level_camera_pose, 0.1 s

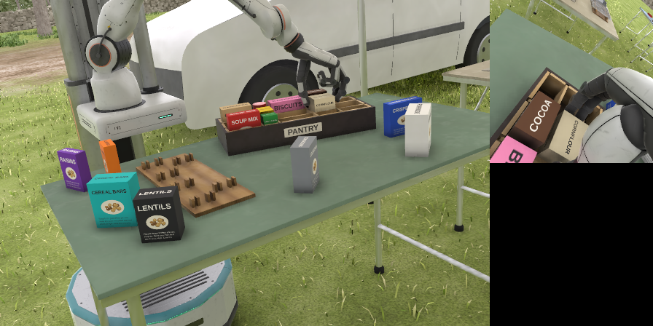R 199 384 1567, 1 100 2, 98 -1 22, 77, tips 21 17 177, 34 115 178, 9 116 178, -14 57 91, -30 55 81. Base. Camera 491, -4 34 94, 99 12 0
R550596642501600502598499522077t500500500i500500500m500500500r500500500l500500500 B500500500

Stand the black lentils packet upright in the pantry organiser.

R549590640500600502598499520071t500505500i500498500m500498500r500500502l500501503
